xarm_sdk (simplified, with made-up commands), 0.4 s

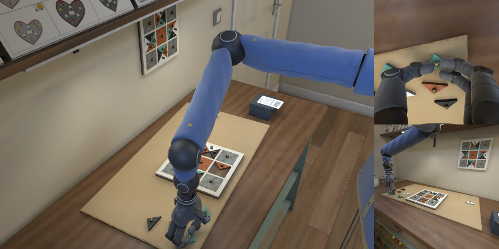R 660 73 24, -1 -1 -100, 44 90 -1, 11, tips 0 -17 159, 15 17 160, -15 16 160. Base. Camera 444 764 1004, 24 -77 -58, -96 -29 -1
arm.set_servo_cartesian([660.2, 73.5, 24.1, -179.5, -0.2, 153.7])
arm.set_gripper_position(62)
arm.move_thumb(0.0, -17.1, 158.7)
arm.move_index(15.2, 16.6, 160.0)
arm.move_middle(-15.2, 16.2, 160.0)
base.move(0.0, 0.0, 0.0)

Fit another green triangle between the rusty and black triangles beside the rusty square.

arm.set_servo_cartesian([659.9, 73.5, 19.5, -179.6, -0.2, 153.8])
arm.set_gripper_position(30)
arm.move_thumb(0.0, -17.7, 158.5)
arm.move_index(15.2, 11.7, 160.0)
arm.move_middle(-15.2, 8.9, 160.0)
base.move(0.1, 0.0, 0.0)
